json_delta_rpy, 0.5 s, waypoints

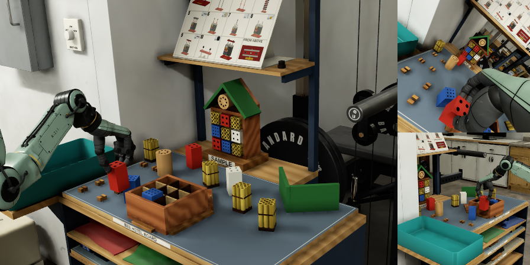R 554 105 878, 5 -4 -100, 100 -8 5, 39, tips 19 25 149, 31 84 150, 8 84 150, -14 50 68. Base. Camera -445 -1082 1473, 72 61 -32, 63 -77 -6

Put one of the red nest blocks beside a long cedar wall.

{"arm": {"position": {"x": 5.4, "y": -77.7, "z": 28.5}, "rotation": {"roll": -3.7, "pitch": -2.7, "yaw": -0.1}, "grip": 0.21, "thumb": {"thumb_x": 1.3, "thumb_y": 15.4, "thumb_z": -2.9}, "index": {"index_x": -1.3, "index_y": -7.2, "index_z": -0.8}, "middle": {"middle_x": -0.7, "middle_y": -8.4, "middle_z": -2.1}, "ring": {"ring_x": 0.0, "ring_y": 1.9, "ring_z": -0.8}}, "base": {"forward": -0.2, "left": 0.0, "turn_left": 0.0}}
